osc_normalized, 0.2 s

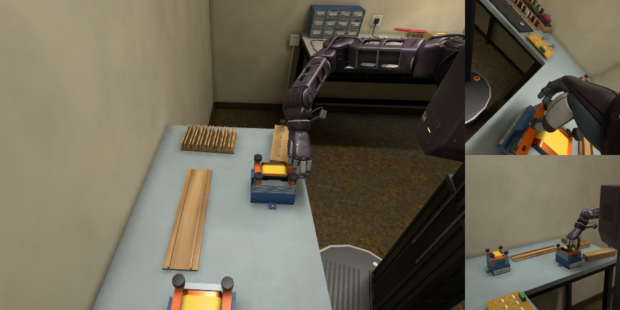R 384 61 122, 0 0 -100, -37 93 0, 38, tips 13 13 104, 20 65 105, 6 62 104, -8 34 56, -18 33 50. Base. Camera 382 652 662, 25 -71 -66, -94 -34 1

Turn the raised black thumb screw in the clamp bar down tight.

[0.059, 0.065, 0.001, 0.000, 0.000, 0.000, -0.08, 0.000, 0.000, 0.000, 0.000, 0.000, 0.000, -0.002, 0.018, 0.003, 0.000, 0.000, 0.000, 0.000, 0.000, 0.000, -0.002, 0.001, 0.002]
